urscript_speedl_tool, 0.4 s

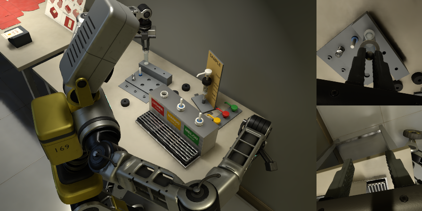R 273 819 505, 0 100 0, -76 0 -65, 50. L -69 891 1299, 0 100 0, 100 0 0, 13. Base. Camera 1062, 0 72 70, 100 0 0

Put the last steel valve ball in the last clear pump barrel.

speedl(in_tool([0.000, 0.000, 0.000, 0.00, 0.00, 0.00]), a=5) # right
rq_move(140) # right
speedl(in_tool([0.001, 0.000, 0.009, 0.00, 0.00, 0.00]), a=5) # left
rq_move(232) # left
set_base([0.000, 0.000, 0.000])
